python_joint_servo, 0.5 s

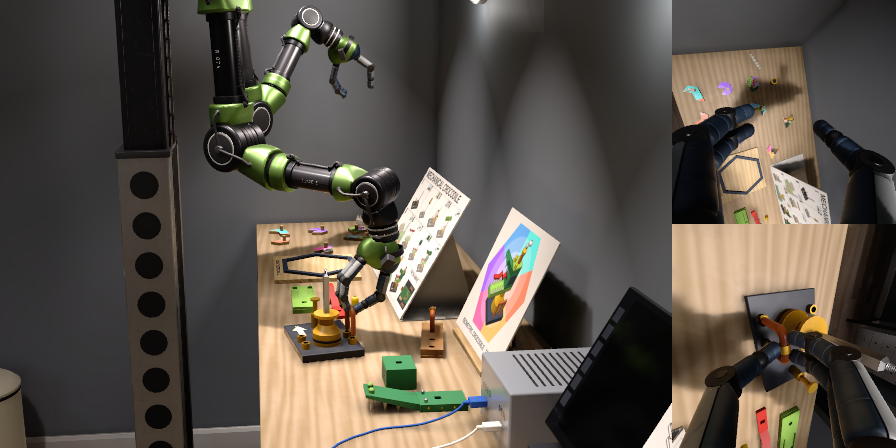R joints 36 -5 91 7 -79 133, 310 -436 91, -50 -10 -86, -85 -15 51, 6, tips 0 -12 145, 12 11 147, -12 12 147. L joints 46 1 141 37 -92 133, 422 458 445, 33 23 -91, 93 -26 27, 63, tips 0 41 145, 12 -40 146, -12 -40 146. Torso joints 817. Base. Camera 133 -2126 650, 8 97 -23, 100 -9 -1
right.servo_j([0.630, -0.083, 1.581, 0.118, -1.374, 2.315])
right.gripper.move(0.006)
right.move_thumb(0.000, -0.012, 0.145)
right.move_index(0.012, 0.011, 0.147)
right.move_middle(-0.012, 0.012, 0.147)
left.servo_j([0.794, 0.015, 2.458, 0.644, -1.608, 2.326])
left.gripper.move(0.063)
left.move_thumb(0.000, 0.041, 0.145)
left.move_index(0.012, -0.040, 0.146)
left.move_middle(-0.012, -0.040, 0.146)
torso.move(0.817)
base.move(0.000, 0.000, 0.000)

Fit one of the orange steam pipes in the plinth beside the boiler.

right.servo_j([0.631, -0.078, 1.548, 0.119, -1.344, 2.311])
right.gripper.move(0.000)
right.move_thumb(0.000, 0.001, 0.139)
right.move_index(0.012, 0.001, 0.142)
right.move_middle(-0.012, 0.001, 0.143)
left.servo_j([0.793, 0.015, 2.459, 0.642, -1.608, 2.326])
left.gripper.move(0.064)
left.move_middle(-0.012, -0.041, 0.146)
